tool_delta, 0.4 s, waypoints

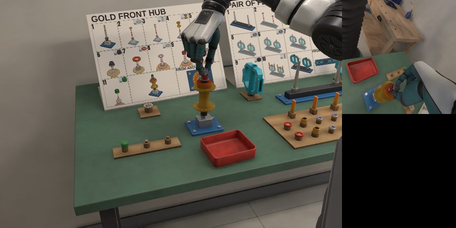R 72 290 731, 0 100 0, -64 -1 -77, 4, tips 15 34 124, 16 60 125, 7 44 64, -10 42 56, -22 41 51. Base. Camera 458, -2 50 87, 100 4 0

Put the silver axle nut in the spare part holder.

R495517472500500513496t503511497i501490497m500500498r499501499l500500500 B500500500
